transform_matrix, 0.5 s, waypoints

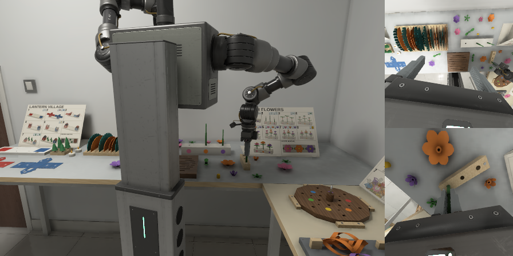R 344 -284 83, 0 0 -100, 99 -10 0, 9. L 471 228 543, 0 0 -100, 0 -100 0, 110. Base. Camera -741 -369 474, 92 32 -24, 32 -95 -1
right matrix: 0.105 0.995 0.000 0.344 0.994 -0.105 -0.004 -0.284 -0.004 0.000 -1.000 0.083; gripper: 0.009
left matrix: 1.000 0.000 0.000 0.471 0.000 -1.000 0.000 0.228 0.000 0.000 -1.000 0.543; gripper: 0.110
base: 0.000 0.000 0.000

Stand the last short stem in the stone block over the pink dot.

right matrix: 0.105 0.994 0.000 0.344 0.994 -0.105 -0.003 -0.283 -0.003 0.000 -1.000 0.106; gripper: 0.006
